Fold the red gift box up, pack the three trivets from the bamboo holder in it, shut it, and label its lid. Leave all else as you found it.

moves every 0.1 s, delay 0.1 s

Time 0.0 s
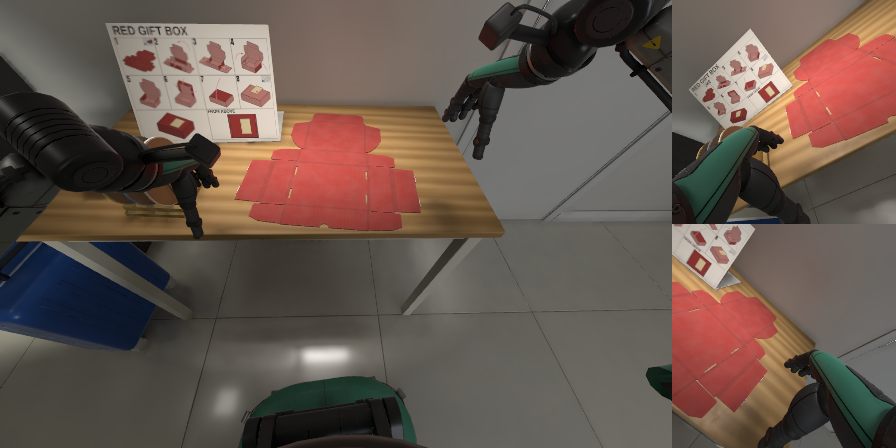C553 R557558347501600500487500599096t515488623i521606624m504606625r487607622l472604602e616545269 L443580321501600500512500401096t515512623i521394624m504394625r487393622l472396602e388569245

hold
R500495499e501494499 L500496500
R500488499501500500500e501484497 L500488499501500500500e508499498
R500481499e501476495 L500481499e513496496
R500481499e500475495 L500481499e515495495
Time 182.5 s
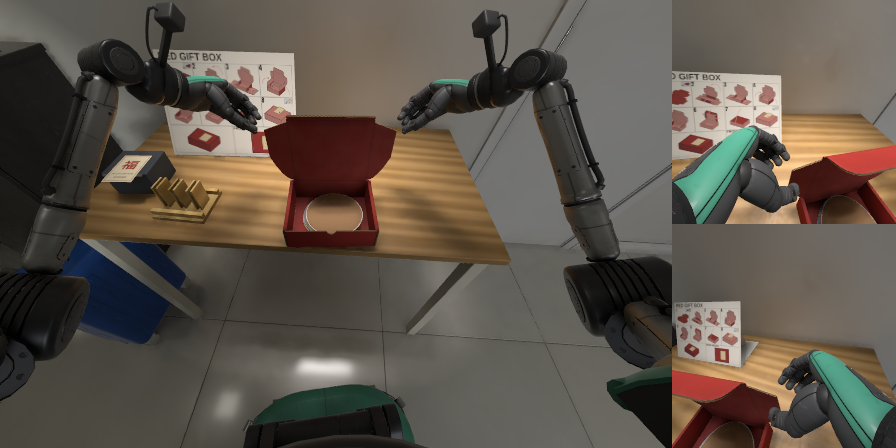C551 R537564375433575502504500600031t515523624i521569625m504570626r488570621l472572609e593572280 L457564373567574506510499401030t515476625i521431626m504431625r487430622l473428609e411570273

R484517501t500507499i500496499m500498499r500494500l500494500 L515517502t501487496i500507498m500503499r500506500l500506500
R487514500t499500500i500497500m500497500r500498500 L513514501t500497500i500504500m500504500
R492508500t500502500r500498500l500498500 L508507500t500492498i500507499m500505499
Rt501508498i500496499m500497499 L503503499t501486495i500509497m500505498
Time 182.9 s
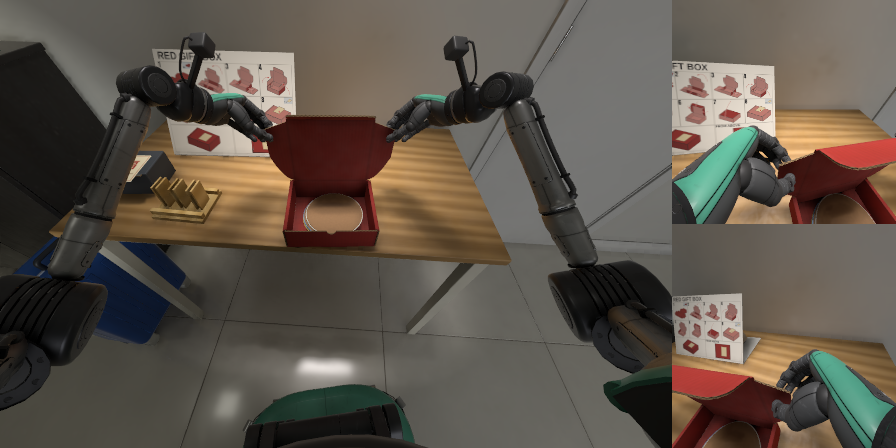C551 R530571376433574502504501600014t515532624i521561625m504562625r488561622l472562609e590575280 L464572374567574505509499400009t516464623i521440625m504439625r487440622l473437610e414573272

Rt500501500i500499500m500499500 L500500499t502477490i499513495m501507497
Rt500502500i500498500m500499500r500497500l500497500 Lt501487495i499508497m501504499r500505500l500505500
Rt500508497i500494498m500497499r500494500l500494500 Lt502484493i499511496m500505499
Rt502519493i500488496m501493498r500494500l500494500 Li500512495m500505498
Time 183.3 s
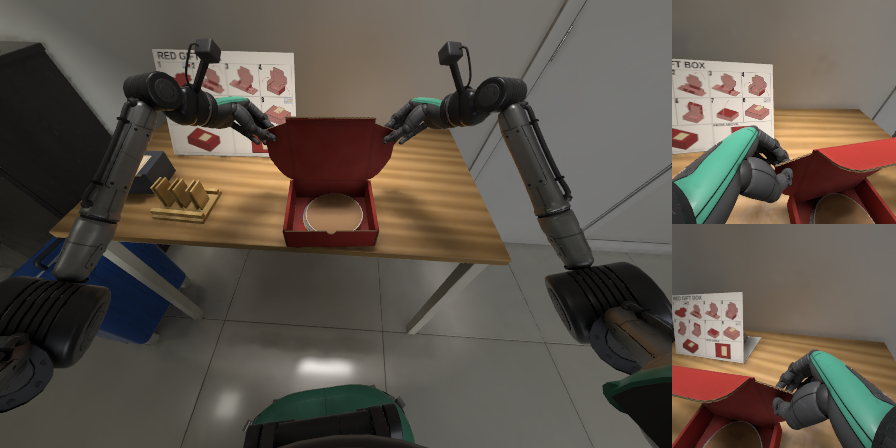C551 R530572376433574502505501600008t516535624i521558625m504559625r488559622l472560609e590576280 L465573374567574505509499400000t516457621i520444624m505442624r487442622l473440610e414573272

Rt499498501i500500501m500498500r500499500l500498500 Lt502483492i500513495m500506498r501505498l500503500
Rt499493502i500505501m500497501l500496500 Lr501505498
Rt500503499i500500499m500501500r500498499l500499500 Lt502482492
Rt502517494i499491497m500496498r500497499l500498500 Li499513495
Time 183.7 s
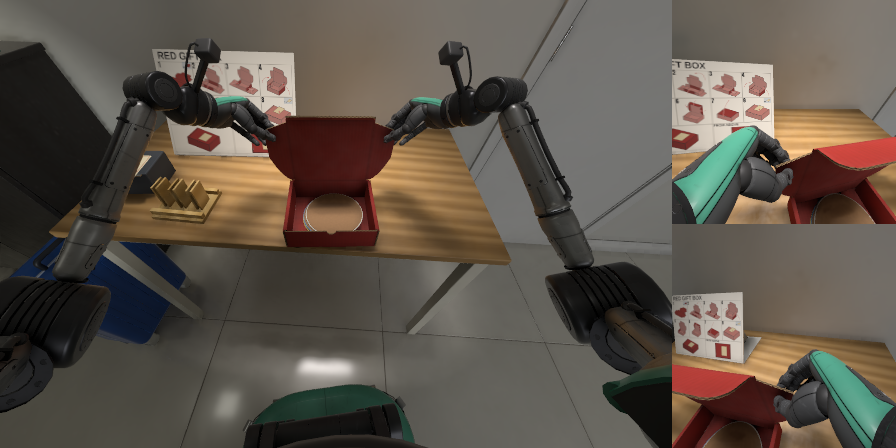C551 R530572376433575502505501600005t515536624i521557625m504555625r488556622l472555610e590576280 L464573374567574505509499400000t516457622i521444624m504443624r488444622l473444610e414573272

Rt503526489i499486495m500494497r500496499 Lt502481491m500506498r500503499l500501500
hold
Rm501494497r501495498l500499500 Li499514494
Ri500488495m501494497
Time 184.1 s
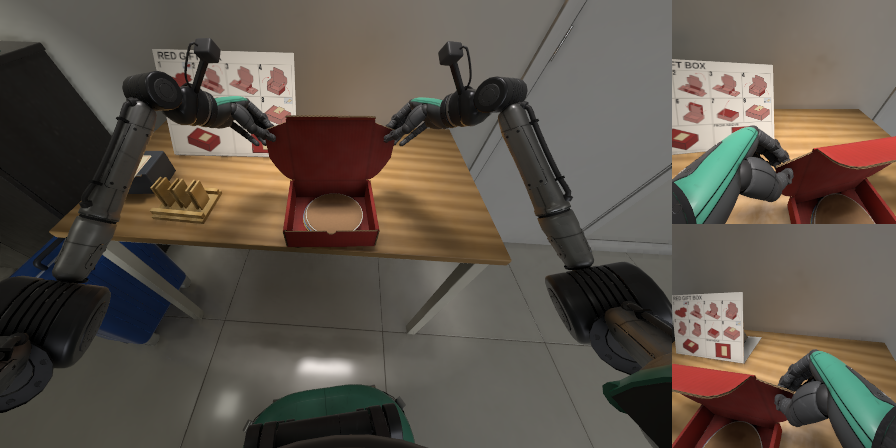C551 R530572376433575502504501600000t515541622i520554624m503555624r487555622l472554610e590576280 L464573374567574505509499400000t516457622i521444625m504443624r487445622l473445610e414573272

hold
Ri499488495
R500499499500501500500 L501500499500499500500
R499499497499508500500 L501500497499492499500
R498500494497515501500 L503500494497485499500
